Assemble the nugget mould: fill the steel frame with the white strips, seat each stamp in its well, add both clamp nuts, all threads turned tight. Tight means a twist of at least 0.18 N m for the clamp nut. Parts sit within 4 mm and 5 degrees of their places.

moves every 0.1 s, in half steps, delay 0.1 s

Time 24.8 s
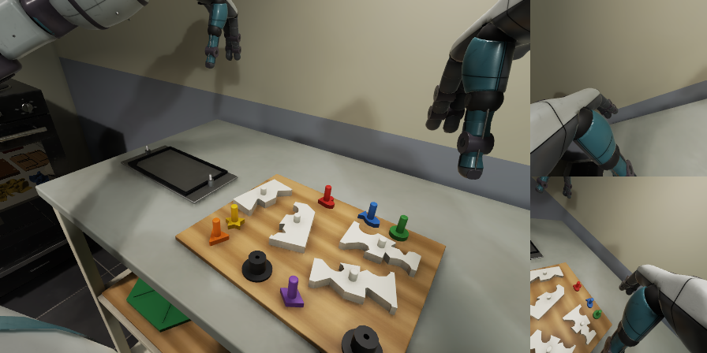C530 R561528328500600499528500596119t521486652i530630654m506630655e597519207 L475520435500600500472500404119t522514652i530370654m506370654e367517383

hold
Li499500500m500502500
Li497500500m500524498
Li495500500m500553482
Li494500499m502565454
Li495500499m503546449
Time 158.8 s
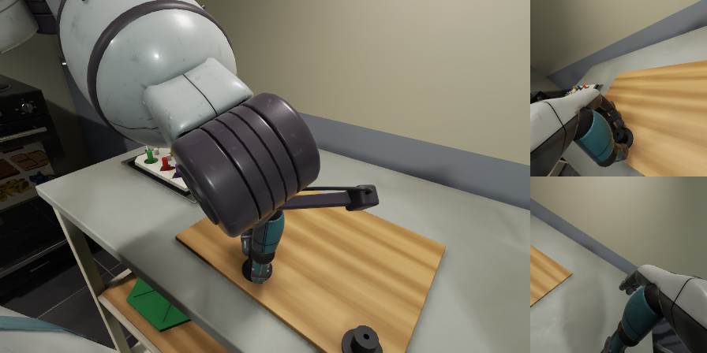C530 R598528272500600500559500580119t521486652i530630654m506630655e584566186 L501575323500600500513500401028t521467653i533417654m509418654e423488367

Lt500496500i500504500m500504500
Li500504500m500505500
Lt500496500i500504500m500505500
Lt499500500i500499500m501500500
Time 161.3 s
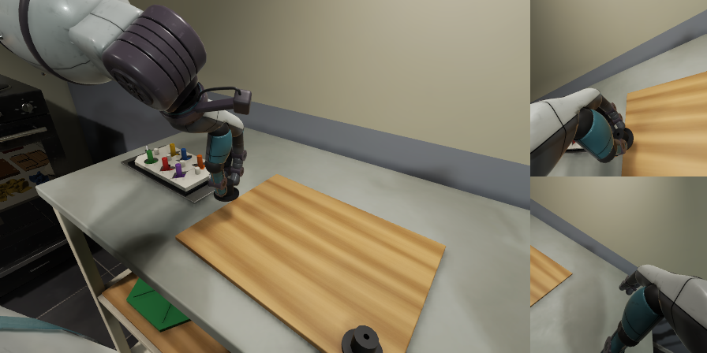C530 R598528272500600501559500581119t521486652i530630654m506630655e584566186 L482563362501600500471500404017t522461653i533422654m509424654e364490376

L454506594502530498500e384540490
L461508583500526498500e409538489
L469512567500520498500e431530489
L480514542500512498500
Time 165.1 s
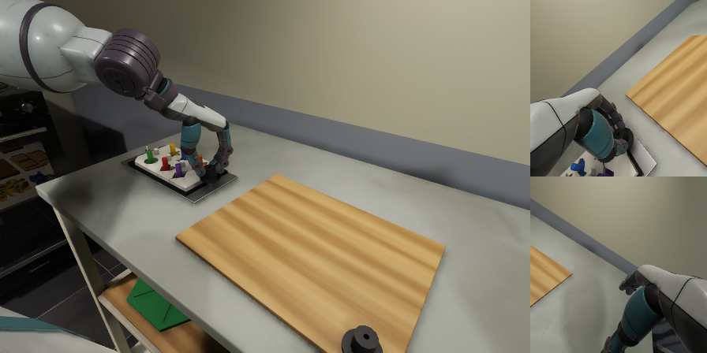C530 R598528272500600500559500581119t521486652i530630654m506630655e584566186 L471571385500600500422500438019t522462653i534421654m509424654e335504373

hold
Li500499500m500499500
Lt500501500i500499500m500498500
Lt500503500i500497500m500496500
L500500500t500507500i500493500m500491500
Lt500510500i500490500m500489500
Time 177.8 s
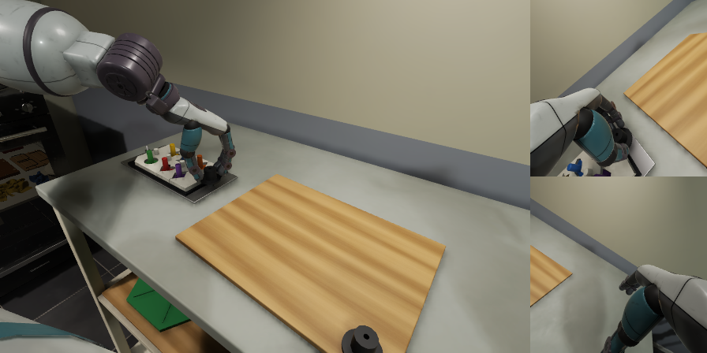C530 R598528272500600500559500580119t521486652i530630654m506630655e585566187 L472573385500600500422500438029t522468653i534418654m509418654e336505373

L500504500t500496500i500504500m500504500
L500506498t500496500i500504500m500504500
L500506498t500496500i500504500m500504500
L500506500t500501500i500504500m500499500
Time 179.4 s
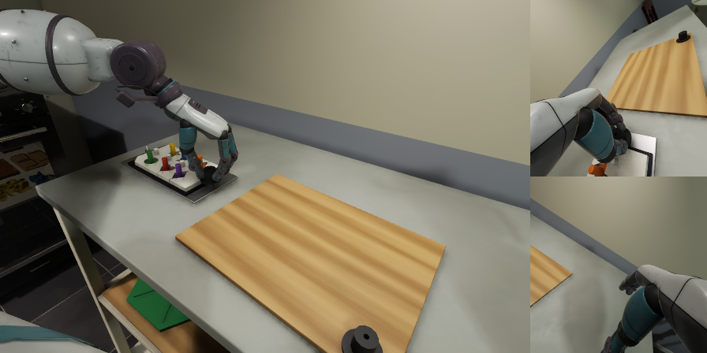C530 R598528272500600500559500581119t521486652i530630654m506630655e585566187 L472573385500600501400500501016t522461653i533426654m509423654e334514374

L500508502500534500500
L500506502500522502500
hold
hold
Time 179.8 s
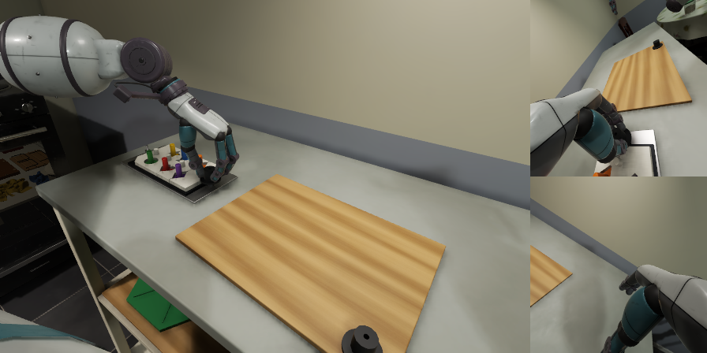C530 R598528272500600500559500580119t521486652i530630654m506630655e585566187 L472573385500600500402500520016t522461653i533426654m509423654e336518375

L500506502500500500500
L500506502500502500500t501477492i499509497m499510496
L500508502500514500500t501475492i499510497m499511496e508502503
L500508502500528502500
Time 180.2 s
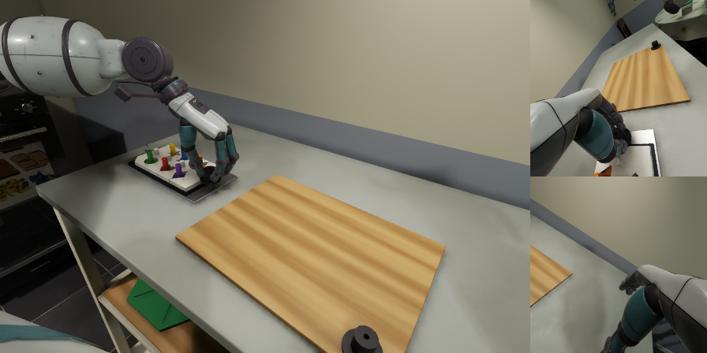C530 R598528272500600500559500580119t521486652i530630654m506630655e585566186 L472573385501600500402501521016t522461653i534426654m509423654e336518376

L502508502500536502500
L502508500500534502500
L502508502500522502500
L502508500500510502500
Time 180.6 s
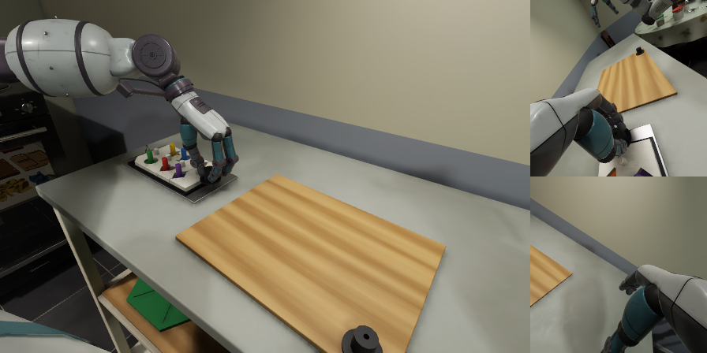C530 R598528272500600500559500581119t521486652i530630654m506630655e584566186 L471573385501600500409501542015t521461653i534426654m509424654e340522377

hold
hold
L502508500500516500500
L502508502500532500500
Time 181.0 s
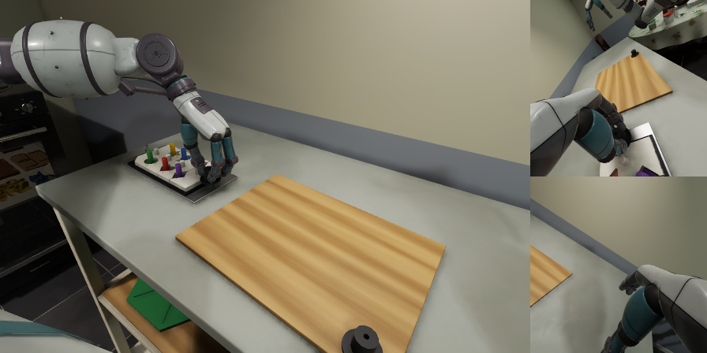C530 R598528272500600500559500581119t521486652i530630654m506630655e584566186 L471573385500600500411501545015t521461653i534426654m509424654e341523378

L502508502500540502500e533510511
L502508500502540502500
L502508500502540502500
L502508502500540502500
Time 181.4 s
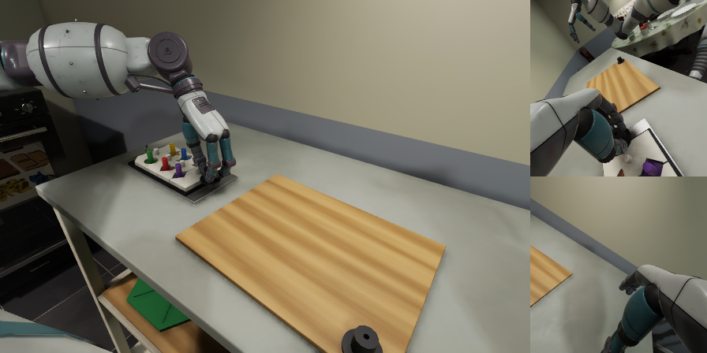C530 R598528272500600500559500580119t521486652i530630654m506630655e584566186 L471573385501600500426501567015t521461653i534426654m509424654e348525380

L502508502500540502500
L502508500500536502500e541504510
L502508500500524502500
hold
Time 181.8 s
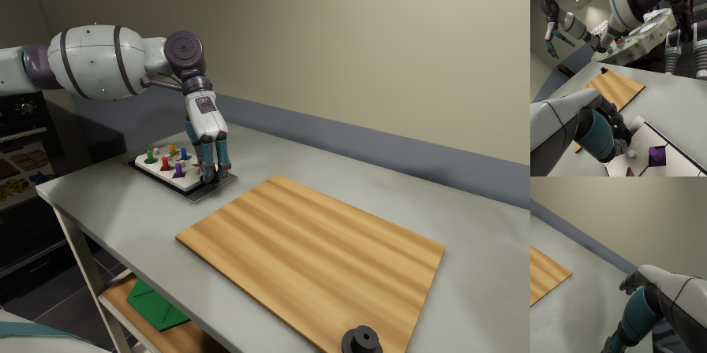C530 R598528272500600500559500580119t521486652i530630654m506630655e585566187 L472573385501600499446501584015t522461653i534426654m508424654e355526382

hold
L502508500502516502500t501472489i497512496m500512494
L502508500502530500500t501470489i497513496m500513494
L502508500500538500500
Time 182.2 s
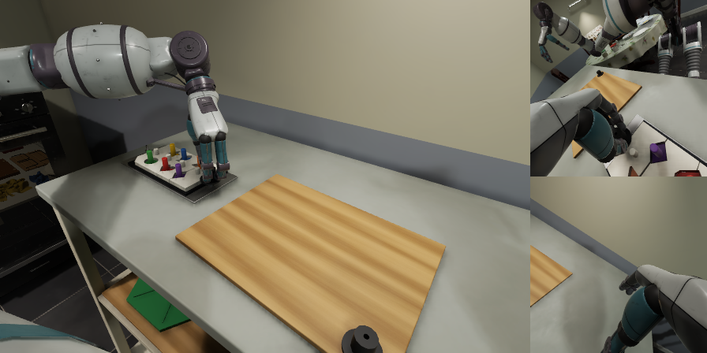C530 R598527272500600500559500580119t521486652i530630654m506630655e585566187 L472573385500600500453500588015t523461653i534426654m509424654e358527382

L502508500500536502500t500470488e538500506
L502508500502524502500
hold
hold
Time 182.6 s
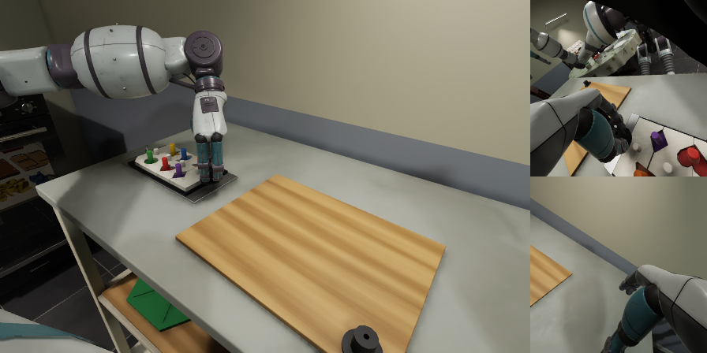C530 R598528272500600500559500580119t521486652i530630654m506630655e585566187 L472573385500600500471501596015t524461653i534425654m509424654e363527383

L500508500500516500500
L500508500500530500500
L502508498502538502500t498470489
L502508498502536502500e540496504
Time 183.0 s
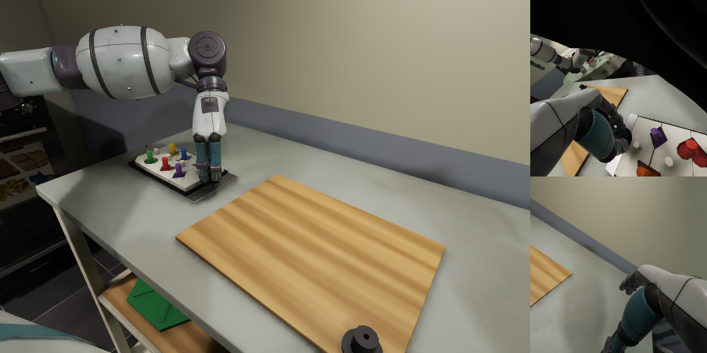C530 R598528272500600500559500580119t521486652i530630654m506630655e585566187 L472573385501600499483501599015t524460653i534425654m509424654e367528384

L502508498502524502500
L500508500502512500500t495470488i498513495
hold
hold
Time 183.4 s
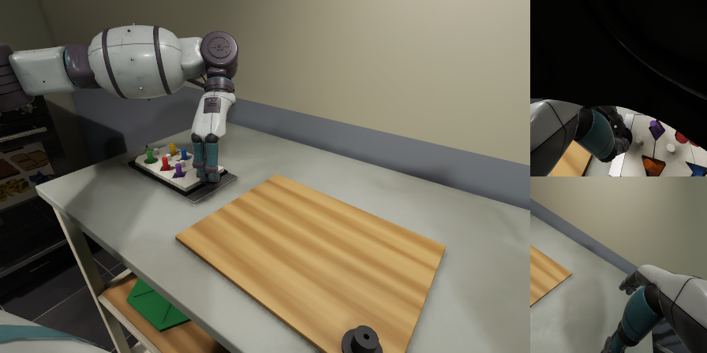C530 R598528272500600500559500580119t521486652i530630654m506630655e585566187 L472573385500600500496500600015t526461653i534424654m509425654e370527384

L498506500t496477492i498511497m500509496
L498502500t498492498i499504499m500503499
L498498500t500501500i500499500m500499500
L500494500
L500490500t500501500i500499500m500499500
L498488500
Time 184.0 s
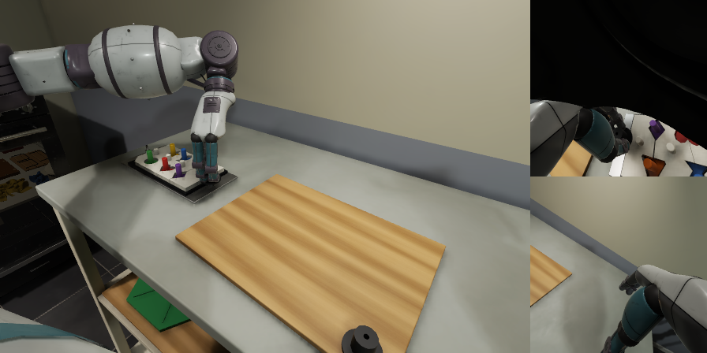C530 R598528272500600500559500580119t521486652i530630654m506630655e585566187 L472573385500600500497500600019t527463653i534422655m509423654e371526384

L498490500t500502500i500498500m500498500
L500492500t498506500i500494500m500494500
Lt496506500m501492500
L500498500t496503500m501495500
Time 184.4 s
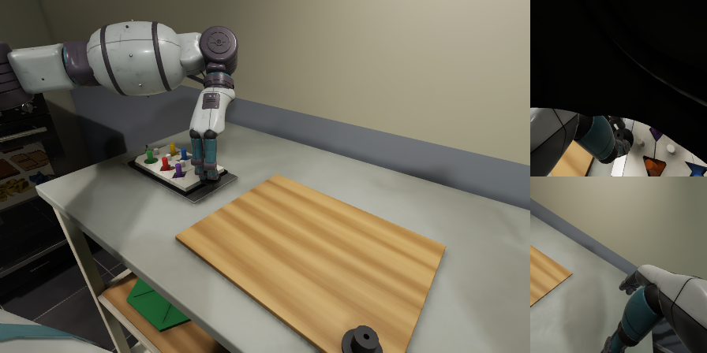C530 R598528272500600500559500581119t521486652i530630654m506630655e585566187 L472571385500600500497500600028t526467653i534418655m509419654e371526384

hold
Lt498500500m500501500
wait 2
L500502500t500495500i500503500m500503500
L500504500t500494500i500505500m500505500
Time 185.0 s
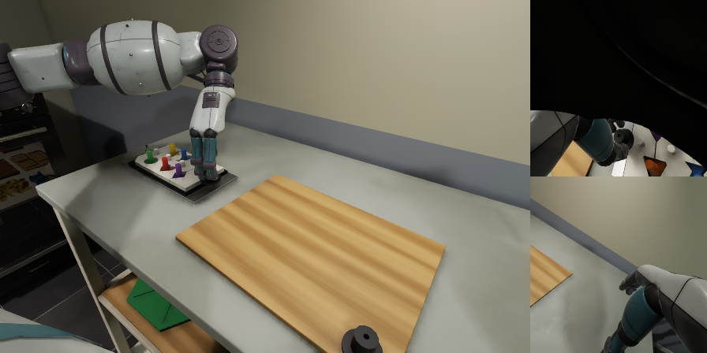C530 R598528272500600500559500580119t521486652i530630654m506630655e585566187 L472571385500600500497500600030t522468653i534417655m509417654e371526384

L500504500i500505500m500505500
L500504500t500495500i500505500m500505500
L500504500t500501500i500505500m500505500
L500506500t500501500i500505500m499500500
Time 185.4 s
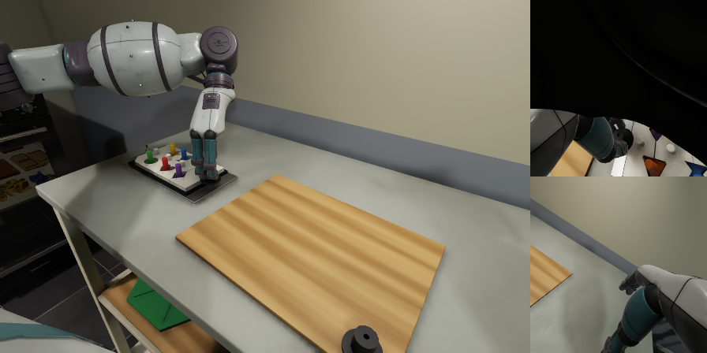C530 R598528272500600500559500580119t521486652i530630654m506630655e585566187 L472571385500600500497500600021t522464654i534423655m509422655e371526384

L500506500t500492498i499502499m500503499
L500508500t501479494i498507497m499508496
Lt503469489i498512495m499513494
L500506500500494500500t502475492i498511497m499511496
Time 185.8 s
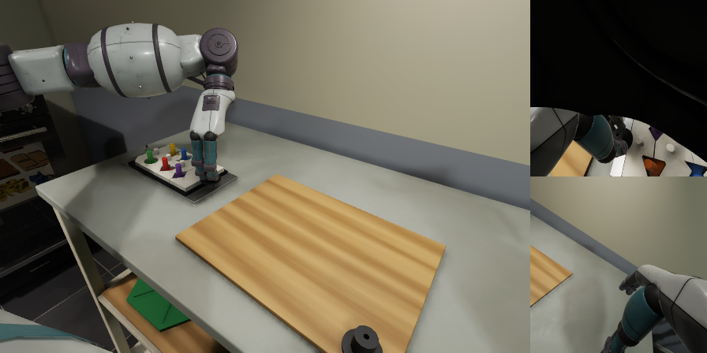C530 R598528272500600500559500581119t521486652i530630654m506630655e585566187 L472572385500600500497500600017t522462653i534424654m508423654e370527384

L500506500500468500500t503473490i498512496m500512495e470498497
L500506498500438500500t503470489i498513495m500513494
L498506498500422500500t504468488i498514495m500514494e423498490
L500504500500418498500m499515494
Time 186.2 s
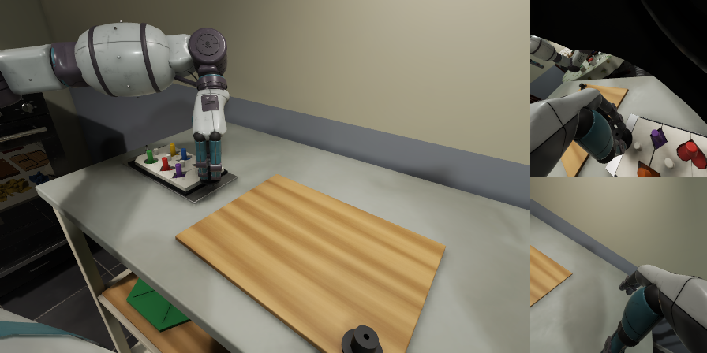C530 R598528272500600500559500581119t521486652i530630654m506630655e585566187 L471572385499600500463499593014t516460652i534427653m509423654e361526383

L500504500500416498500t510470489i497511496e411486481
L502504500500416498500t513470489m499516493
L502504500500416498500e420474476
L502504500500416496500t514470489m499516493
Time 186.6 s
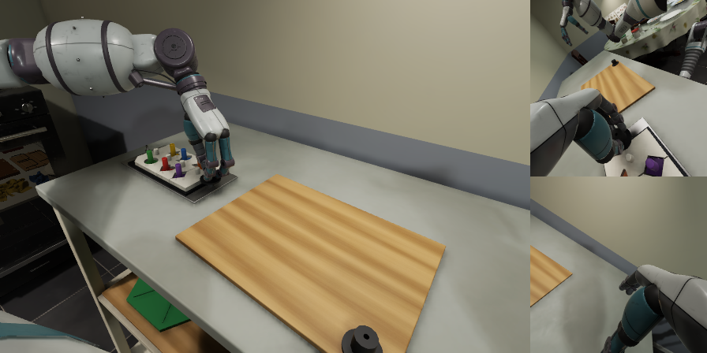C530 R598528272500600500559500580119t521486652i530630654m506630655e585566186 L471572385499600500418499557014t516460652i535427653m509423654e345522379

L500504498500418496500e434458473
L500504498500422498500
L500504498500426498500i496514495
L500504496500428498500e474452481
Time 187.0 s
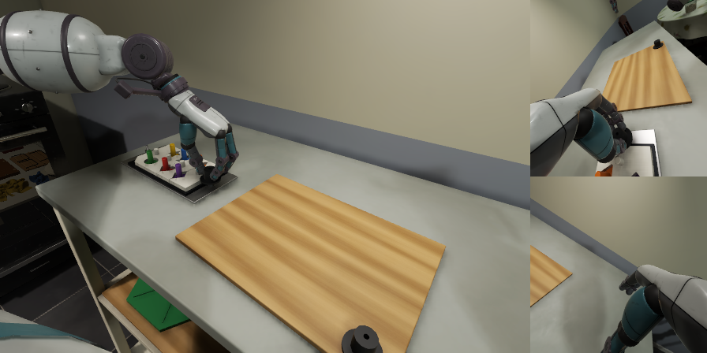C530 R598528272500600500559500580119t521486652i530630654m506630655e585566187 L471572385499600500400499505015t520460652i534425654m509424654e334513374

L500504496500446498500
L502504498500472498500
L502504498
hold
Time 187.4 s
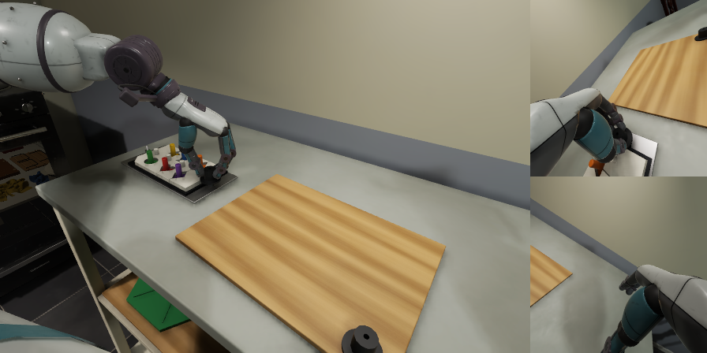C530 R598528272500600500559500581119t521486652i530630654m506630655e585566187 L471572385500600500402500480015t520460652i534424654m508424654e332508372

hold
Lt504484496i498508498m500507497
Lt500499500i500501500m500501500
Lt500501500i500499500m500499500
hold
Lt501500500i500499500m500499500
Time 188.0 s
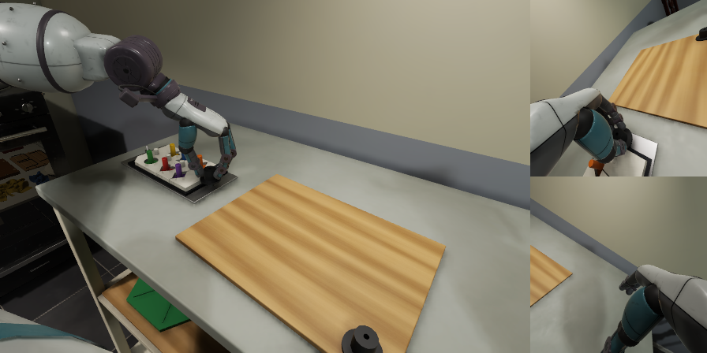C530 R598528272500600500559500580119t521486652i530630654m506630655e585566187 L472573385500600500402500480019t520463653i534423654m508423654e333508373

Li500499500m500498500
Lt501504500i500495500m500494500
Lt501509500i500490500m501490500
Lt501512500i500488500m501487500
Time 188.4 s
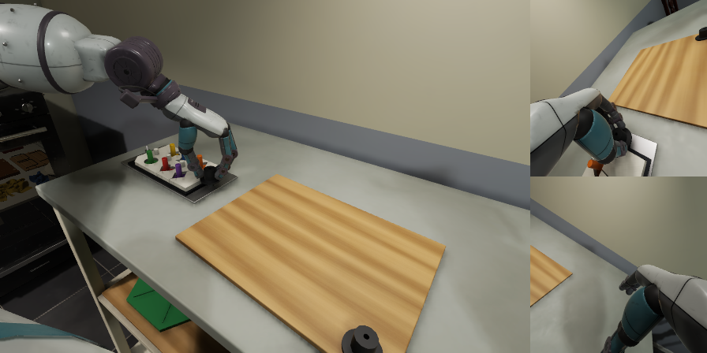C530 R598528272500600500559500580119t521486652i530630654m506630655e585566187 L472573385500600500402500480029t521467653i534418654m508417654e333508373

Lt501511500i500488500m501489500
Lt500507500
hold
hold
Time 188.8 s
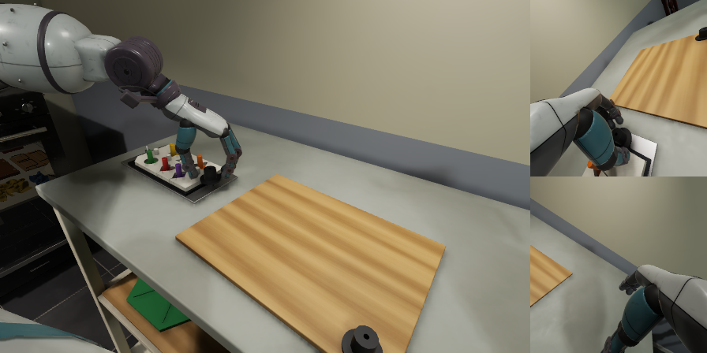C530 R598528272500600500559500580119t521486652i530630654m506630655e585566187 L472573385500600500402500480051t521478653i534406654m509406654e333508373

Lt500501500
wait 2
L500500500500494500500e504488498
L500500500500484500500
L500498500500476500500
L500502498500474500500
